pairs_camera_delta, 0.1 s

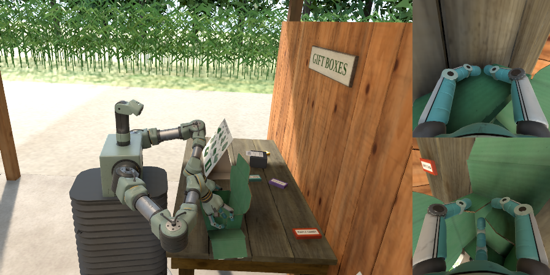R 88 368 1351, 56 73 39, -80 35 49, 42, tips 0 -29 146, 25 15 146, -25 15 146. L 66 335 1597, 57 72 40, 64 -69 33, 11, tips 0 14 144, 9 -4 143, -15 -6 145. Base. Camera 904, 5 -93 -36

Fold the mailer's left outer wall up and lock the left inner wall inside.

R: position x=+11 y=+19 z=+9 rotation rx=+0.2 ry=+1.8 rz=-4.5 grip=+1 thumb thumb_x=+0 thumb_y=+0 thumb_z=+0 index index_x=+0 index_y=+0 index_z=+0 middle middle_x=+0 middle_y=+0 middle_z=+0 | L: position x=+1 y=+18 z=+15 rotation rx=+2.7 ry=+0.8 rz=-5.0 grip=-11 thumb thumb_x=+0 thumb_y=+0 thumb_z=+0 index index_x=-1 index_y=+0 index_z=+0 middle middle_x=+8 middle_y=+2 middle_z=-2 | base forward=+0 left=+0 turn_left=+0.0
